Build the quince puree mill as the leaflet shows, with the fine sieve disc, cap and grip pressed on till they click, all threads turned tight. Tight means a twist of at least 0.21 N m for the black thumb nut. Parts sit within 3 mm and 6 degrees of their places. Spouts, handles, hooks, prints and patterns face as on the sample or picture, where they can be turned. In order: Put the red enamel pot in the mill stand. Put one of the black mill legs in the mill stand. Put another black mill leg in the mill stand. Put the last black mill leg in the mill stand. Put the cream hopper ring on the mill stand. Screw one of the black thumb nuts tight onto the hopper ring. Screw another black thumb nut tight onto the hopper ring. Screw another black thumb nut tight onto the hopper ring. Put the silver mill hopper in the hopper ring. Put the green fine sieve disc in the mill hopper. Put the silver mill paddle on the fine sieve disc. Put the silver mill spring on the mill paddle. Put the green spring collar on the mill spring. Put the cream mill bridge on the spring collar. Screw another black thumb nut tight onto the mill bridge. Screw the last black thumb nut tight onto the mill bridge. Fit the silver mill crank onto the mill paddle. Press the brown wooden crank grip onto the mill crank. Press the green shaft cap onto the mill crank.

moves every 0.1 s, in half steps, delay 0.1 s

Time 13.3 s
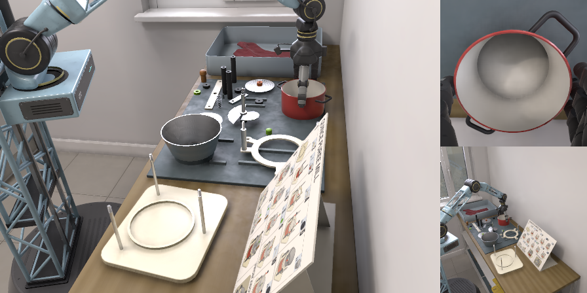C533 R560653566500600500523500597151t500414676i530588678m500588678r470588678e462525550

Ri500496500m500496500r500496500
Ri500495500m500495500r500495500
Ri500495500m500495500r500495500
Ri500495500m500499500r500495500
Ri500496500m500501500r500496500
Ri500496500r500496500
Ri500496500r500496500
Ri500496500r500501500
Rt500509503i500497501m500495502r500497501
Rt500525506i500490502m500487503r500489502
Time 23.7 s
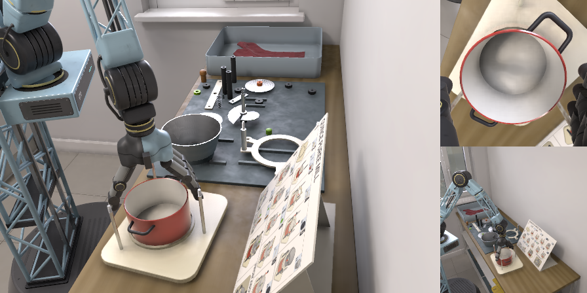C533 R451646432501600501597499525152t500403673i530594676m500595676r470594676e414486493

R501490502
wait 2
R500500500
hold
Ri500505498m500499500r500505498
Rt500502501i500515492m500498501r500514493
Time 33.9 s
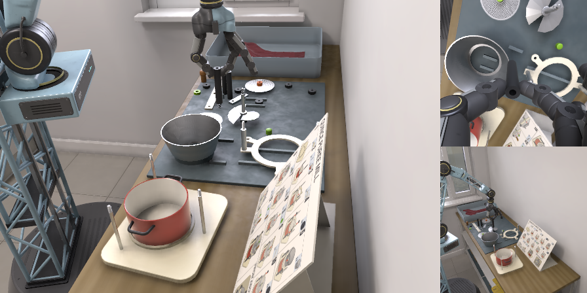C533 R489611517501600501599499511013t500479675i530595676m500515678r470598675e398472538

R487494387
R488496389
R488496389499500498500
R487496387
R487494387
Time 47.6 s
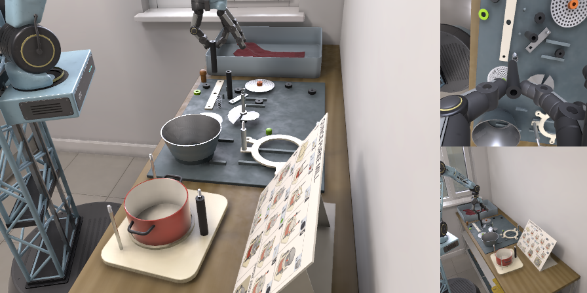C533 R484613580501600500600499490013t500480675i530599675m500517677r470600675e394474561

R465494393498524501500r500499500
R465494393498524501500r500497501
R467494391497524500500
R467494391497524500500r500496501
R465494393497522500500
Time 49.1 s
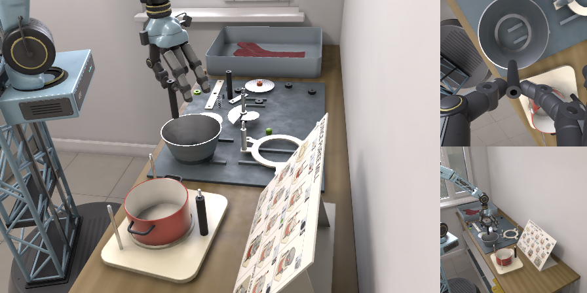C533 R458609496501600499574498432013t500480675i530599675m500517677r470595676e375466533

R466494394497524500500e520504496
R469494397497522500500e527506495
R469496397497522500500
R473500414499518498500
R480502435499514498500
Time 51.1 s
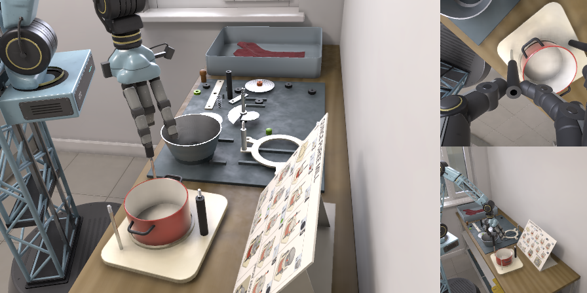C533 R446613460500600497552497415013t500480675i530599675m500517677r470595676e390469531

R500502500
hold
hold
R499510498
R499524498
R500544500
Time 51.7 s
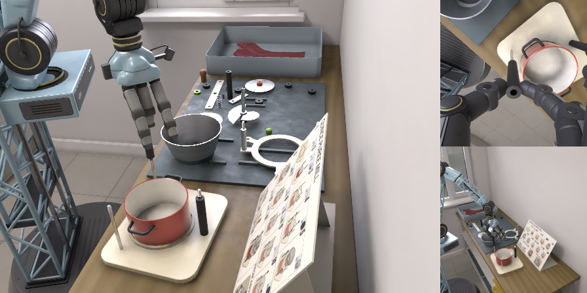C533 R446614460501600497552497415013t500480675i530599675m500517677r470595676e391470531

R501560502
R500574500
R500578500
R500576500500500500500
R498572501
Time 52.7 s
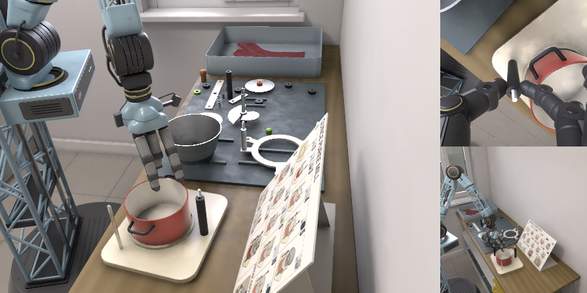C533 R446644460500600497552498415013t500480675i530599675m500517677r470595676e416481522

hold
hold
hold
Rt500506498m500491497
Rt500499500m500499500
Rm500501500
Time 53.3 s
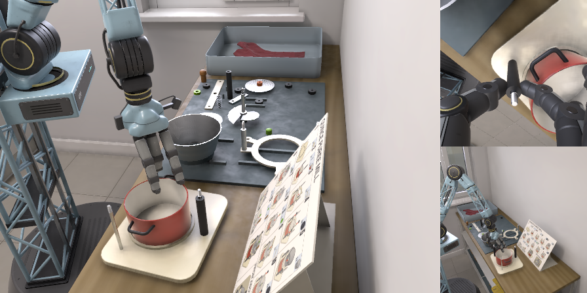C533 R446645460500600497552497415014t500480675i530599675m500517677r470595676e417481521

Rt500499500
Rm500500499
Rt500499500i500502499m500501500r500502499
Rt500495500i500503498m500505500r500504498
R500500500500502500500t500491500i500513492m500509500r500516492
Rt500492500i500518488m500508500r500520489
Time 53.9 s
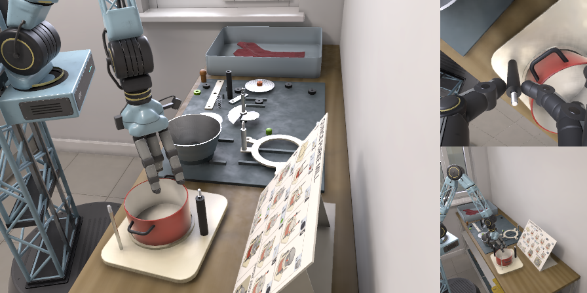C533 R446645460500600497552497414022t500476676i530601674m500521678r470597674e417481521

Rt500495500i500519487m500505500r500516490
R500498500r500514489
R500488500i500508493r500510492
R500476500r500508494
R500452500i500503497r500505497
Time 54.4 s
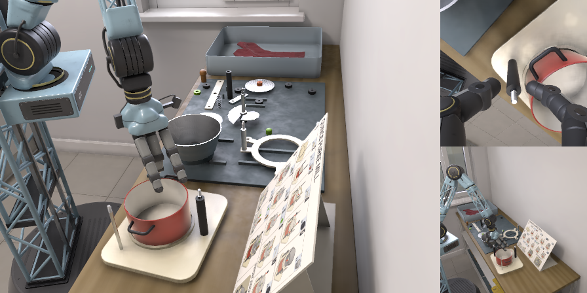C533 R446644460500600497551497414034t500470676i530622660m500528678r470622659e417481522

R503436503e455474534
R506434516500502500500e452474539
R515448535501506502500i500501499
R525472563501512502500r500501499
R532492586500518500500
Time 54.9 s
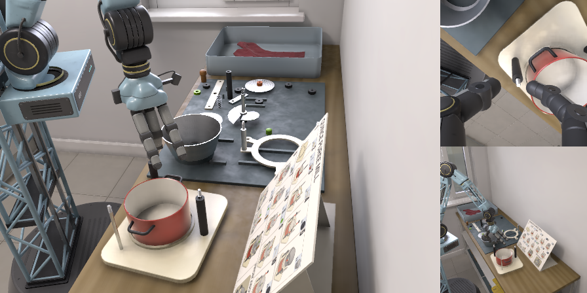C533 R448630464500600497548498413034t500470676i530624657m500528678r470624658e406475530

R538502605500520500500
R541504608502520499500
R542504609503522500500
R542504609503522500500
R542504612502522499500
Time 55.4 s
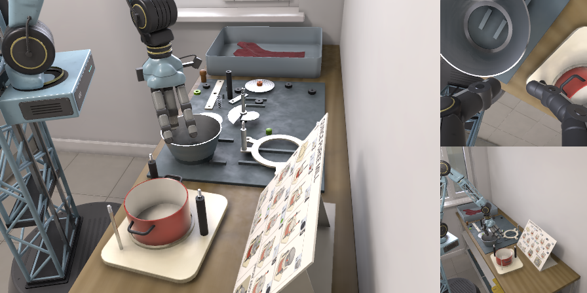C533 R458630491500600498531498405034t500470676i530625657m500528678r470623658e402474543

R540506611502522499500e497508558
R540504611502522499500e500510561
R542504609502522499500e501512560
R540504611503522500500
R540506611503520500500
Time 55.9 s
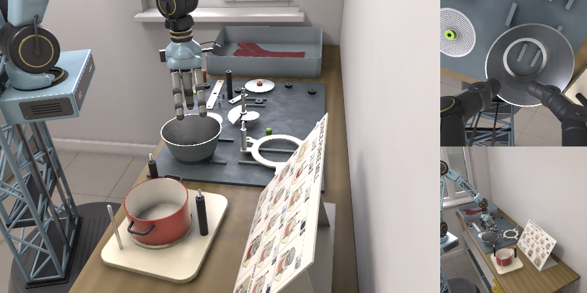C533 R468631520500600498511498401034t500470676i530625657m500528678r470623658e401476559

R543504611502520499500
R540504611502522499500
R542504609503522497500
R542506609503522497500
R541506608503522500500
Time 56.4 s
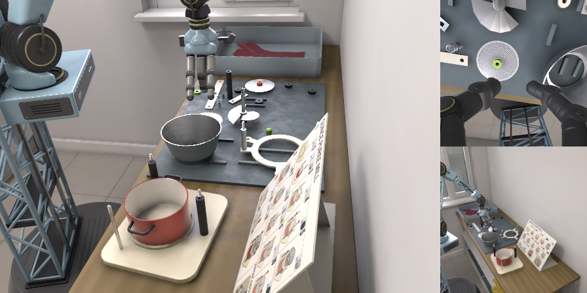C533 R479632549500600498492498400034t500470676i530625657m500528678r470623658e402481575

R541504608503522500500e504534568
R542504609502520499500
R540504611502520499500
R539506609502520499500
R539506603503520500500
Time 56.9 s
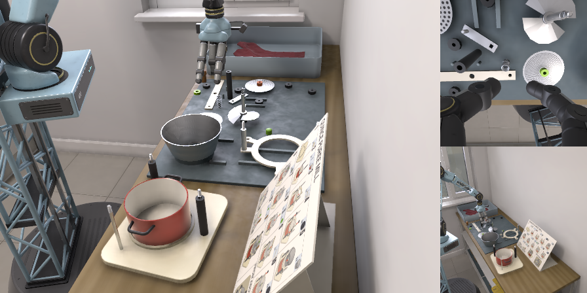C533 R490633577500600499472499404034t500470676i530625657m500528678r470623658e402490593

R534506587503518500500
R526508567502514499500
R516514539502508499500
R507518518
R503514503
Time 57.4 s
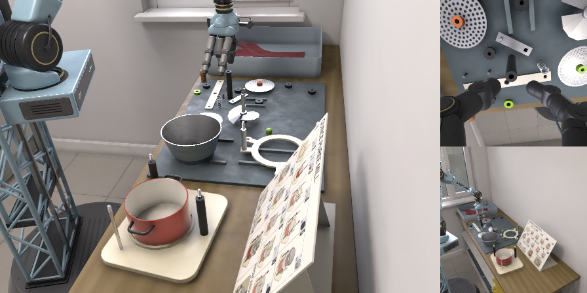C533 R496636595499600499460499408034t500470676i530625657m500528678r470623658e404498605

hold
hold
hold
R500508500
R500516500
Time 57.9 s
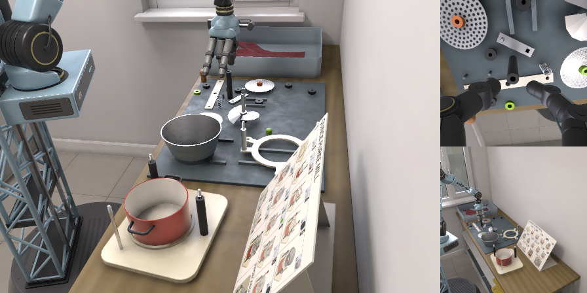C533 R497637596500600500461500408034t500470676i530625657m500528678r470623658e405499605

R500530500
R499538498t500501500m500499500
R499536498t500504500m500496500
R502524499
R502510499t500504500m500496500
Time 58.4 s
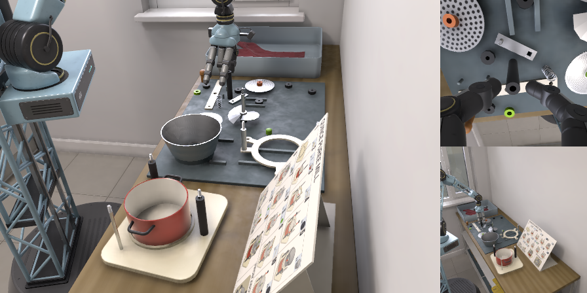C533 R497645596500600500461500408031t500472676i530625657m500526678r470623658e408502606

Rt500504500m500496500
R498500501t500504500m500496500
Rt500504500m500496500
Rt500504500m500496500
Rt500504500m500496500
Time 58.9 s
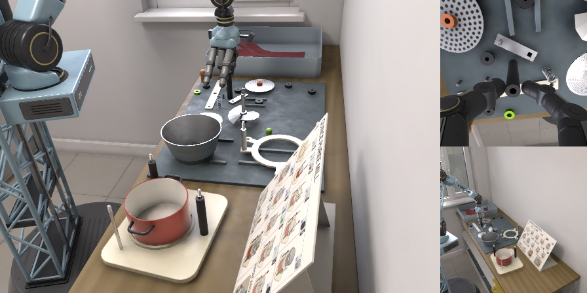C533 R497646596500600500461500408020t500477675i530625657m500520678r470623658e409503607

Rt500504500m500496500
Rt500501499i500499501m500497499r500501499
Rt500506498i500495505m500489496r500498501
Rt500511495i500493506m500482492r500494505
R500498500t500512495i500493506m500481492r500492507
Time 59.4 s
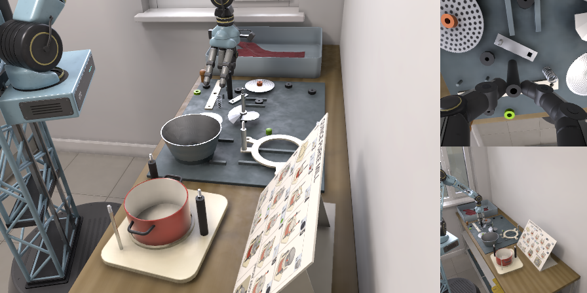C533 R497646596500600500461500408015t500479675i530623659m500518677r470621661e409503607

R500490500t500513495i500492506r500493505
R500476500500502500500i500492506m500482493r500494504
R499454496i500492506r500495503e476482494
R496438490i500492505r500493505e470472487
R489438469500504500500i500492505r500492505e471464475
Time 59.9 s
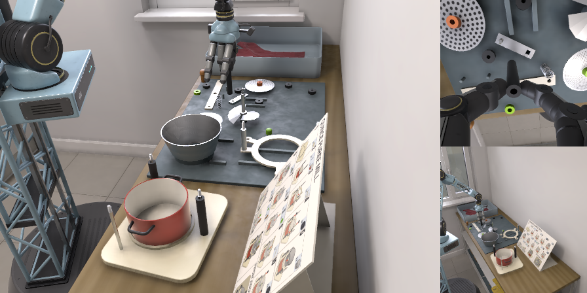C533 R497640595500600500460500408013t500481675i530611668m500517677r470610669e406501606

R480448443500508500500i500492505r500494504e474462467
R470460417500512500500i500492504r500499500
R463470402501516502500i500494503r500499500
R461476394500516503500
R462476392498516501500i500495502m500481492r500496502
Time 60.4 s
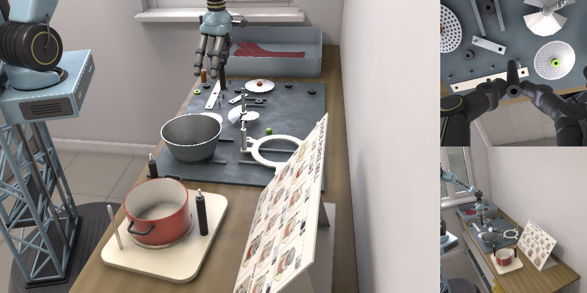C533 R490629577500600501451501413013t500481675i530600674m500517677r470603673e400490596

R461476394498516501500r500496502
R459476392498516501500
R461478391498516501500i500498501r500496502e487476461
R462478392497516503500e490480464
R461478394497518503500e490480461
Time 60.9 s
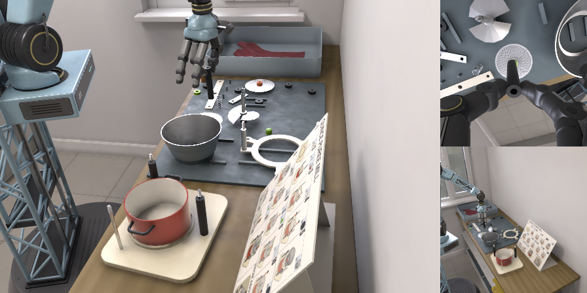C533 R479623549500600501439500421013t500481675i530595676m500517677r470599675e396482583

R462478392498518501500e492480457
R461478391498516501500e494482460
R462478392498516501500
R462480392498516501500
R461482391498516501500
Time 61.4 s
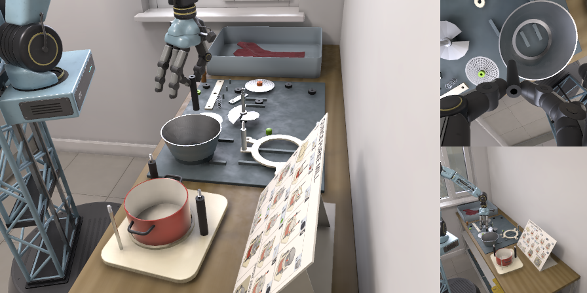C533 R469617521499600501428500431013t500481675i530595676m500517677r470597676e394476571

R459482392497516503500
R461482394497516503500
R461480394498516501500
R462480392498516501500
R461480391497516500500
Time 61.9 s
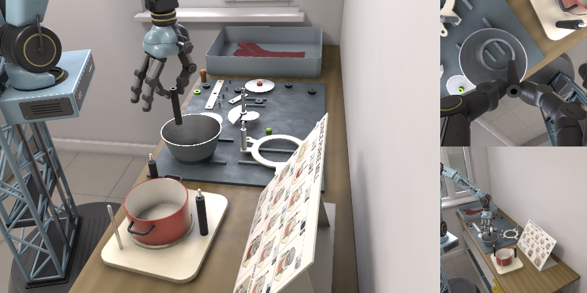C533 R459612494498600501419499442013t500481675i530595676m500517677r470597676e395474560

R462482392497518500500
R459484392498518501500
R462486392498516501500t500509497m500484494r500498500e545512469
R462490395497516503500t500505499i500499500m500490497e554518474
R463492400497516503500t500504499m500491497r500498501e555520468
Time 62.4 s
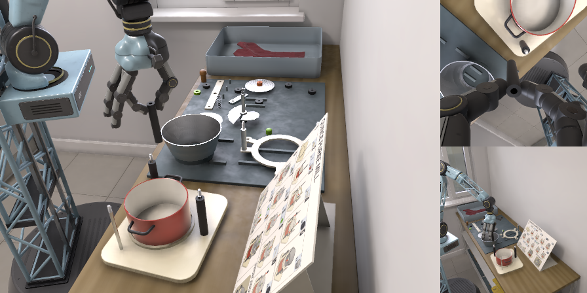C533 R449608465498600500411499455013t500481675i530595676m500517677r470596676e402474550

R466494403498514501500m500492497e548518458
R466496403498514501500
R464498404498514501500i500501500r500499500
R464498404497514500500
R463498402497516500500
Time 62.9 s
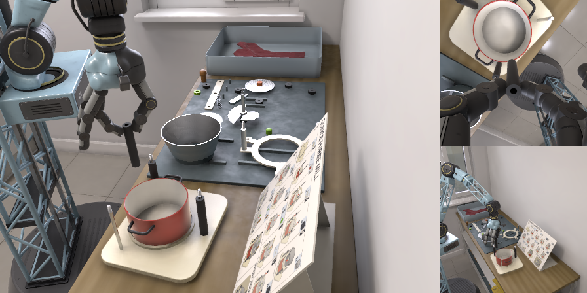C533 R440607440497600500406497467014t500480675i530594676m500517677r470594677e415479539

R463498400497516500500
R466500403498514501500
R469502418498512501500
R477506440497510500500
R488514471t500506498m500490496
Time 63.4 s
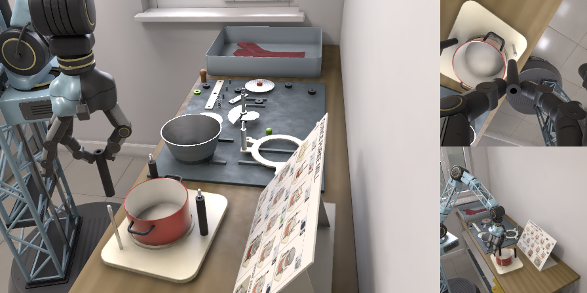C533 R431607416496600500402496479014t500480675i530595676m500517677r470594676e425486521

R495516488m500491497
R499510498500500500500t500505498m500492497
hold
R500500500
hold
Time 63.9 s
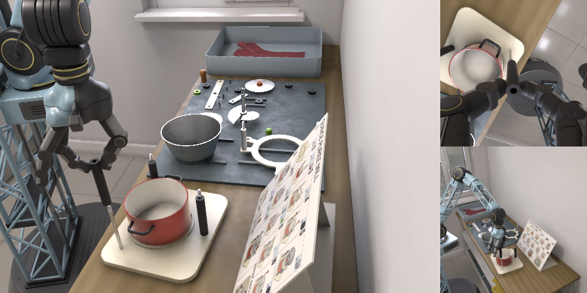C533 R430610414497600500402497481014t500480675i530595676m500517677r470594676e427488517

hold
R501504502497500500500
R501508504
R501510504
R500512503
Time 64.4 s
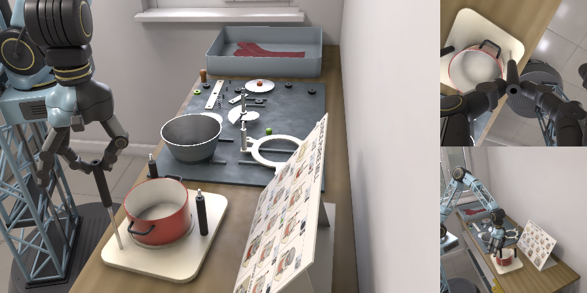C533 R430611414497600499402496481014t500480675i530595676m500517677r470594676e427488518

R500512500
R500510500
R500508500
R499506498
hold
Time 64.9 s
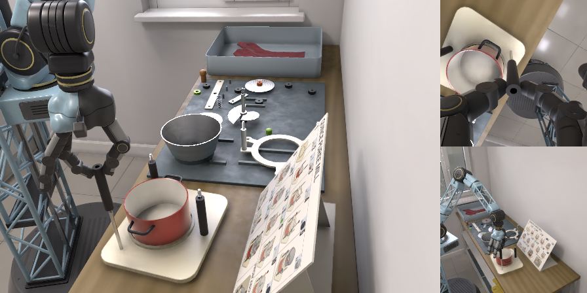C533 R430613414497600499402496481014t500480675i530595676m500517677r470594676e428489517

R500500500
hold
hold
R500510500
R500524500
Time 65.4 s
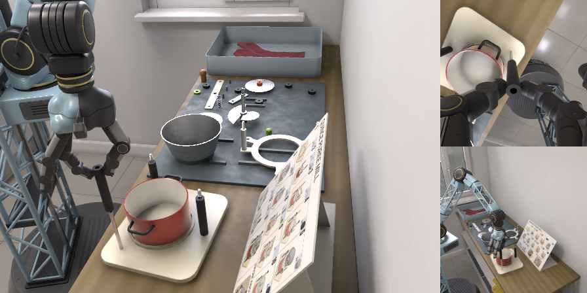C533 R430614414497600498402496481014t500480675i530595676m500517677r470594676e428489517

R500544500
R500560500
R498574501t500506498m500491497e532530475
R500578500t500507498m500489496
R500576500t500508497m500487495
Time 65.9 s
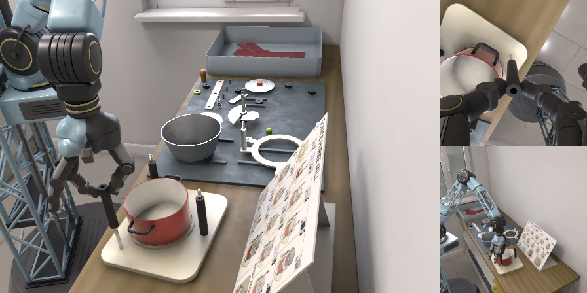C533 R430628414496600499402496481014t500480675i530595676m500517677r470594676e433494512

R500570500t500510497m500485494
R498558501t500511496m500483493
R500542503t500512495m500481492
R500526500
R500516500t500510496m500484493
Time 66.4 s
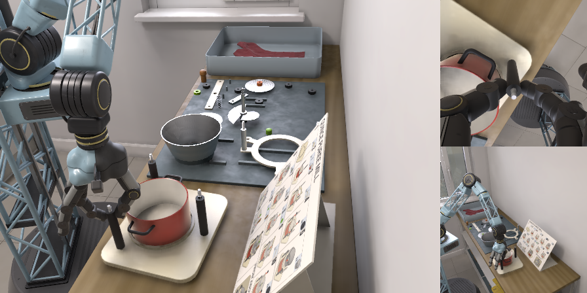C533 R430643414497600499402496481013t500481675i530595676m500517677r470594676e439501505

Rt500506498i500499500m500490496r500499500
Rt500504499m500492497
hold
Rr500501500
R500500500t500504499m500493498
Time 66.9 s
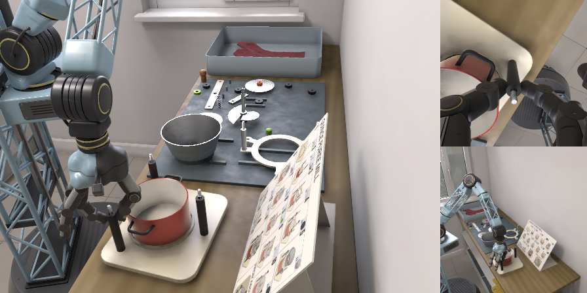C533 R430645414497600499402496481014t500480676i530594676m500517677r470594676e440501504

Rt500501499m500498499r500500501
R500500500500502500500t500500499m500501500r500499500
Rt500499500
Rt500499500m500501500
Rt500499500m500501500
Rt500496500i500504498m500503500r500504498
Rt500492500i500513494m500507500r500513494
Ri500520489m500507500r500517491
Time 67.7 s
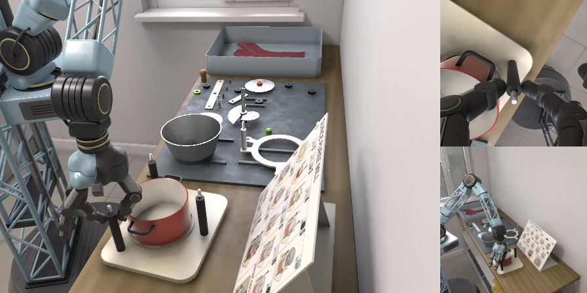C533 R430645414497600499402496481020t500477675i530595676m500521678r470595676e440502504

Ri500517490r500521488
Ri500516489m500503500r500519487
R500498500i500513491r500514490
R500490500i500510492r500508493
R501478502r500504496
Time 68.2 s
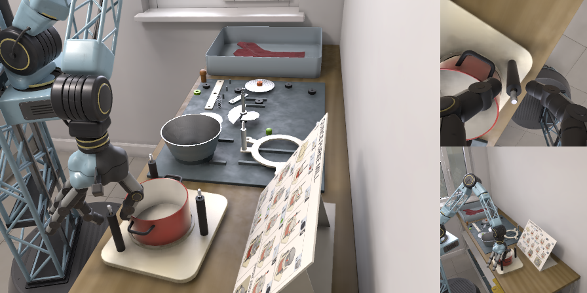C533 R430645414497600499402496481033t500471675i530620661m500527678r470621660e440502504

R504458505i500503497
R509444511t500501500m500499500r500502499
R522438528500502500500t500503500i500500501m500495499r500500501
R538446547500504500500t500500501i500501500m500499500r500501500
R558466566500506500500t500503499i500499501m500494498r500498502e499484575
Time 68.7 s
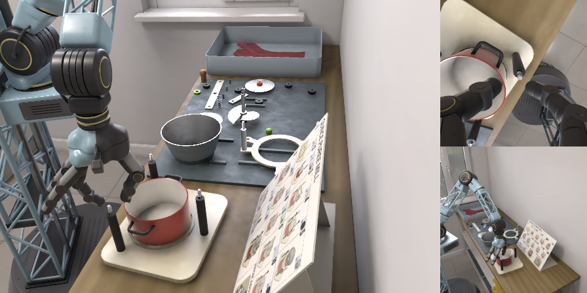C533 R433632418497600498402497483030t500472675i530624657m500525678r470625657e436496511

R567486577500508500500t500499500i500500499m500502500r500500499e506494577
R571500584502508499500m500502501e509498574
R569504586502508499500i500503497r500501499
R569504583502508499500i500503497r500505496
R572506583502508499500i500503497r500505496
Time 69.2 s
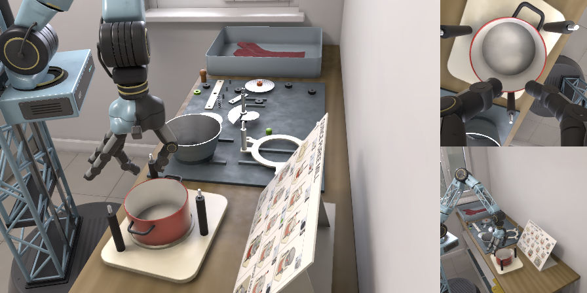C533 R450630439497600498401497490031t500472675i530620661m500526678r470621660e436494531

R571504584502508499500r500503498
R569504586502508499500i500503497
R571504584502508499500i500503497
R571504584502508499500i500503497
R569506583500508497500i500503497
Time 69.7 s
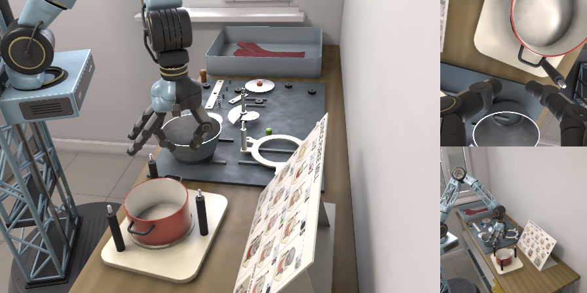C533 R469631461498600499400498497032t500472675i530617663m500527678r470624657e437495549

R569506583500508497500
R572504583502508499500i500505496
R572504583502508499500e504524560
R571506584502508499500
R569506583502508499500i500505496
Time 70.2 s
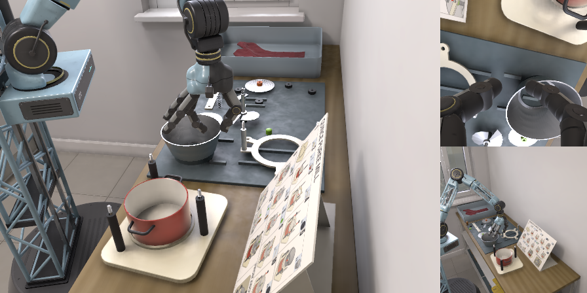C533 R487632482499600499400499505032t500472675i530619662m500527678r470625657e438500565

R568506581502506499500i500505496
R564508577500506497500
R555508566500506497500
R540510550502504499500i500502498
R524514527502502499500
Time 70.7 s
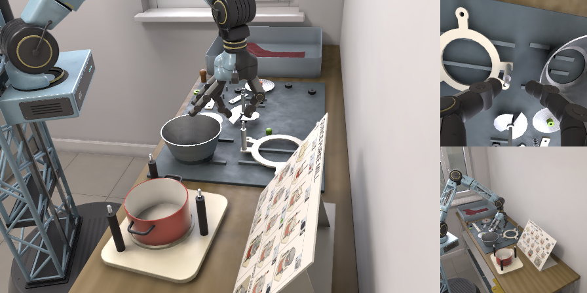C533 R503634502499600499401500511032t500472675i530623659m500527678r470625657e438506578

R509518511
R503512503
hold
hold
hold
R499510498
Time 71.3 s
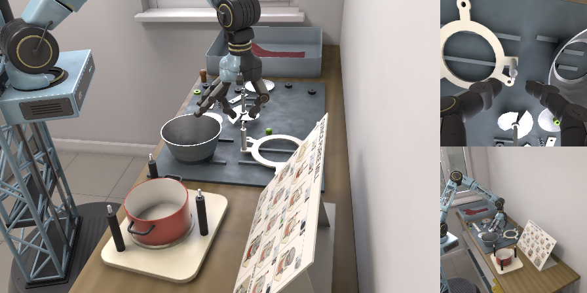C533 R505637504500600499401500512032t500472675i530623659m500527678r470625657e440508579

R499522498
R499538498
R500550500e526526499
R498556501e528530499
R500554500t500501501i500502498m500498500e526528496
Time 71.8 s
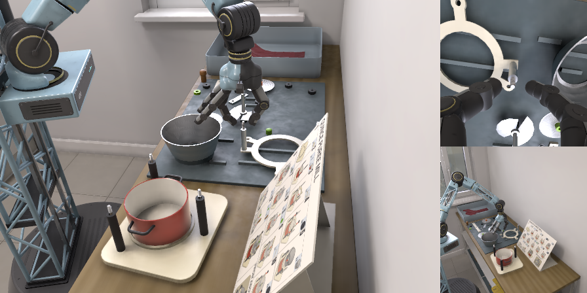C533 R505644504500600500401500512032t500472675i530623659m500527678r470625657e443512579

R499542498t500504501m500494500e520524496
R500530500
R498514501t500505500m500494500
Rt500506500m500494500
R500500500t500506500m500494500
